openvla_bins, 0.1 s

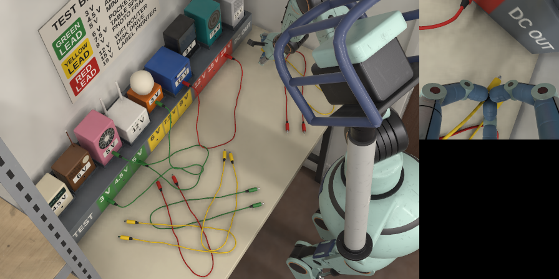R 195 -302 1947, -22 2 98, 54 -83 14, 5, tips 0 -10 132, 8 5 131, -9 7 132. Base. Camera 1541, -7 -53 -84

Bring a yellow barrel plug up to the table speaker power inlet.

128 128 128 128 128 128 0 128 128 128 128 128 128 128 128 128 128 128 128
